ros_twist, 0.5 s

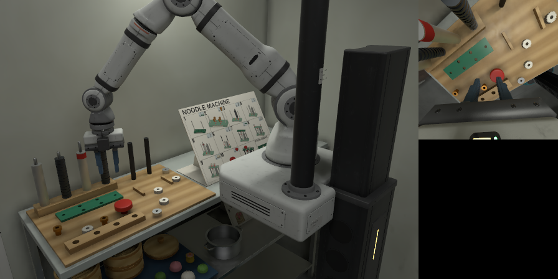R 461 377 153, 0 -1 -100, -50 -86 1, 36. Base. Camera -465 773 594, 70 -62 -35, -67 -74 -3

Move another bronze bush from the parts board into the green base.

twist: {linear: {x: -0.015, y: 0.255, z: -0.114}, angular: {x: -0.01, y: -0.01, z: -0.19}}
gripper: {position: 0.036}
cmd_vel: {linear: {x: 0.000, y: 0.000}, angular: {z: 0.000}}
